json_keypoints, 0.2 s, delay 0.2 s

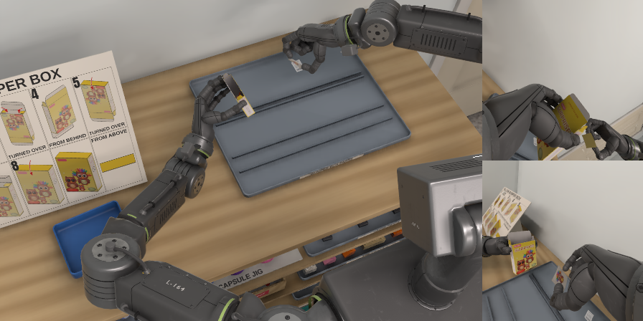R 603 -79 208, -4 42 -90, 89 43 16, 15, tips 14 20 91, 14 58 92, 5 37 60, -8 34 53, -18 33 48. L 601 59 184, 5 -93 36, -100 -7 -4, 56, tips 13 -6 105, 18 -74 106, 3 -74 105, -10 -74 102, -23 -71 92. Base. Camera -112 394 1182, 47 -24 -85, -40 -91 3
{"right": {"points": [608.2, -130.3, 316.3, 587.6, -86.8, 205.0, 618.2, -71.9, 210.6], "thumb": [13.7, 19.9, 90.6], "index": [14.1, 57.5, 91.6], "middle": [5.0, 36.6, 59.6], "ring": [-8.0, 34.4, 52.9], "little": [-17.9, 32.7, 48.1]}, "left": {"points": [594.6, 170.9, 140.1, 563.3, 56.5, 182.1, 638.6, 62.1, 185.5], "thumb": [13.2, -5.8, 104.6], "index": [17.7, -73.9, 105.8], "middle": [3.3, -73.9, 105.3], "ring": [-10.3, -73.5, 101.6], "little": [-23.3, -70.9, 91.8]}, "base": [0.0, 0.0, 0.000]}

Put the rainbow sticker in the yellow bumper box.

{"right": {"points": [613.4, -51.0, 338.0, 590.8, 31.8, 252.6, 622.9, 35.8, 254.2], "thumb": [13.6, 21.1, 89.5], "index": [14.2, 55.1, 90.7], "middle": [5.0, 36.6, 59.5], "ring": [-8.1, 34.5, 52.8], "little": [-17.7, 32.7, 48.5]}, "left": {"points": [594.5, 170.9, 139.8, 570.8, 57.2, 182.3, 630.9, 61.6, 185.0], "thumb": [12.8, -28.0, 101.7], "index": [17.0, -62.7, 105.4], "middle": [2.7, -67.1, 104.6], "ring": [-9.4, -69.7, 101.5], "little": [-23.3, -70.7, 91.8]}, "base": [0.0, -0.1, 0.000]}
